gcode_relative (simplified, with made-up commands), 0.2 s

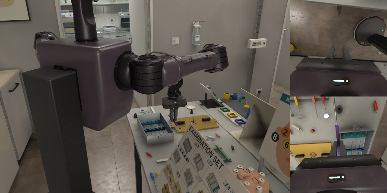R 499 -102 129, 0 1 -100, -74 68 1, 8. L 457 346 164, 0 1 -100, -70 -71 -1, 24. Base. Camera -494 -593 709, 77 52 -38, 55 -84 -3

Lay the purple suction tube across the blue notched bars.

T1 G91 G1 X0.3 Y-1.7 Z-0.3 A0.1 B0.0 C0.0 S0.1
T2 G91 G1 X0.3 Y-1.7 Z0.4
M100 (base) -1.3 5.1 0.0
